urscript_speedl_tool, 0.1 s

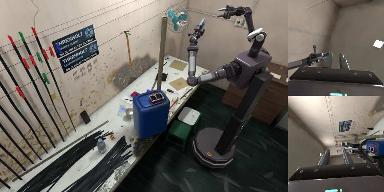R 685 607 1733, -97 -1 -23, 0 100 -1, 40. L 548 659 1673, 45 -63 63, -56 -75 -35, 22. Base. Camera 1706, 1 69 72, 100 -1 0

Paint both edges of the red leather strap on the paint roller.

speedl(in_tool([-0.001, 0.098, -0.002, 0.00, 0.00, 0.00]), a=5) # right
rq_move(162) # right
speedl(in_tool([0.017, -0.074, -0.064, 0.00, 0.00, 0.00]), a=5) # left
rq_move(205) # left
set_base([0.000, 0.000, 0.00])
